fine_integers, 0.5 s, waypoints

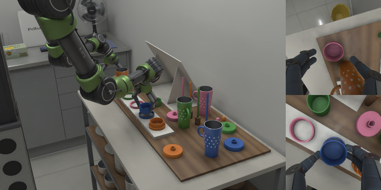R 506 114 982, 14 10 -98, 57 -82 0, 58, tips 0 -38 145, 12 36 147, -12 37 147. L 485 545 979, 0 0 -100, 94 -35 0, 85, tips 0 52 145, 12 -51 147, -12 -51 147. Base. Camera -38 -1155 1698, 35 83 -43, 91 -40 -4
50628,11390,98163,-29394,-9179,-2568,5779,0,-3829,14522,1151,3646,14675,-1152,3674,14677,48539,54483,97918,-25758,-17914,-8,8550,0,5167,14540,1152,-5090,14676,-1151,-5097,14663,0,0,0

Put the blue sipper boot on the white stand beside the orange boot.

50651,11118,95806,-29400,-9174,-2557,4287,0,-2684,14346,1151,2652,14560,-1151,2673,14564,48549,54486,97925,-25758,-17913,-12,8613,0,5189,14539,1152,-5140,14671,-1151,-5146,14658,0,4,0
